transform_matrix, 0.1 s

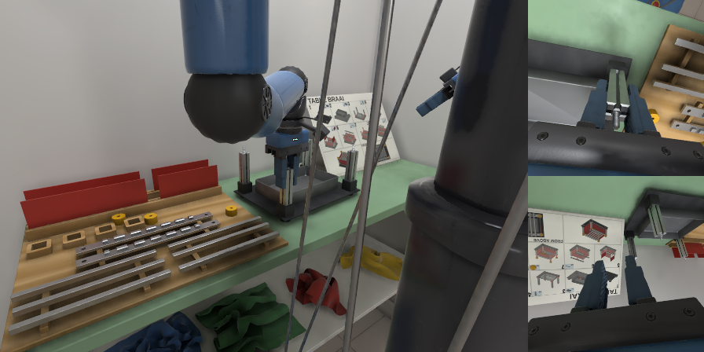R 432 -361 252, 47 53 -70, -75 66 0, 26. L 339 67 105, 0 0 -100, -44 90 0, 26. Base. Camera -283 260 362, 91 -20 -35, -22 -98 0
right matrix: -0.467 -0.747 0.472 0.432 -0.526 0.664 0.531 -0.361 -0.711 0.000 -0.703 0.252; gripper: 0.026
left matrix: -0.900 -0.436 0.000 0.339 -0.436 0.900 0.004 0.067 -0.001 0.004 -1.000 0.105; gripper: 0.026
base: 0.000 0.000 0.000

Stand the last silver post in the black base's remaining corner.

right matrix: -0.468 -0.747 0.472 0.432 -0.526 0.664 0.531 -0.361 -0.711 0.000 -0.703 0.252
left matrix: -0.900 -0.436 0.000 0.339 -0.436 0.900 0.003 0.067 -0.001 0.003 -1.000 0.103; gripper: 0.040
